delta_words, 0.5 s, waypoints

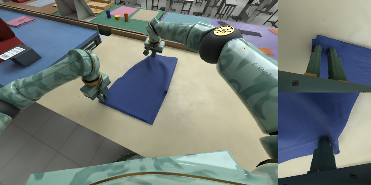R 104 400 568, 14 92 36, -92 -2 40, 0. L -176 403 227, -1 100 -5, 49 5 87, 14. Base. Head -6 57. Camera 420, 0 84 54, 100 0 0

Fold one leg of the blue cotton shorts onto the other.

R right 5 down 2 near 2 tipaway 0 L down 3 tipaway 0 close 1 B500500500
